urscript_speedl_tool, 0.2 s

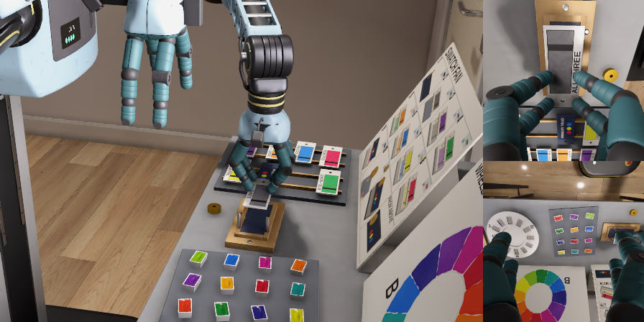R -92 291 768, 0 100 0, 16 0 99, 112, tips 19 -66 131, 19 66 131, -19 66 131, -19 -66 131. L 52 531 1006, 0 100 1, -98 0 19, 21, tips 19 19 130, 19 -19 131, -19 -19 131, -19 18 131. Base. Camera 611, 1 44 90, 100 -3 0

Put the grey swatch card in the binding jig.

speedl(in_tool([0.000, 0.000, 0.000, 0.00, 0.00, 0.00]), a=5) # right
rq_move(0) # right
set_thumb([0.000, 0.000, 0.000]) # right
set_index([0.000, 0.000, 0.000]) # right
set_middle([0.000, 0.000, 0.000]) # right
set_ring([0.000, 0.000, 0.000]) # right
speedl(in_tool([0.002, 0.003, 0.011, 0.00, 0.00, 0.00]), a=5) # left
rq_move(241) # left
set_thumb([0.000, 0.000, 0.000]) # left
set_index([0.000, 0.000, 0.000]) # left
set_middle([0.000, 0.000, 0.000]) # left
set_ring([0.000, 0.000, 0.000]) # left
set_base([0.000, 0.000, 0.00])
